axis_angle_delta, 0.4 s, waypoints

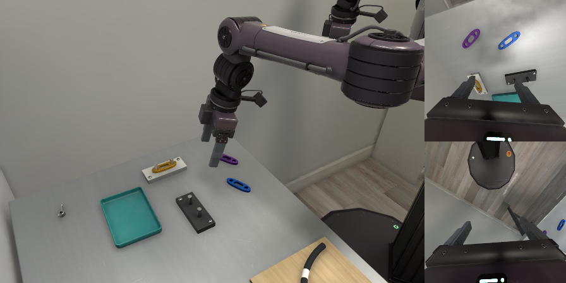R 307 15 216, 0 0 -100, 0 100 0, 110. L 532 378 110, 20 14 -97, -56 83 0, 89. Camera 277 999 641, 30 -74 -60, -93 -37 0

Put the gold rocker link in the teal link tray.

right position: 0.1 0.0 0.0; rotation: 0.96 -0.26 -0.01 0.1
left position: 11.9 0.7 -3.2; rotation: 0.10 -0.12 0.99 17.1; gripper: 4.2
